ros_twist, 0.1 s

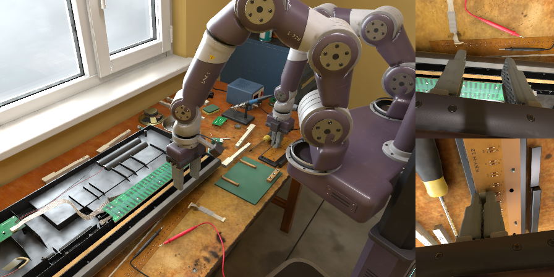R 391 -103 793, 0 0 -100, -98 -20 0, 7. L 285 400 948, 0 0 -100, -17 98 0, 50. Base. Camera -272 793 1553, 63 -52 -57, -62 -79 4

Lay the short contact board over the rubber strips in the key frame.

right_twist: {linear: {x: 0.002, y: -0.001, z: -0.004}, angular: {x: 0.00, y: 0.00, z: 0.00}}
right_gripper: {position: 0.024}
left_twist: {linear: {x: 0.000, y: 0.000, z: 0.000}, angular: {x: 0.00, y: 0.00, z: 0.00}}
left_gripper: {position: 0.050}
cmd_vel: {linear: {x: 0.000, y: 0.000}, angular: {z: 0.00}}
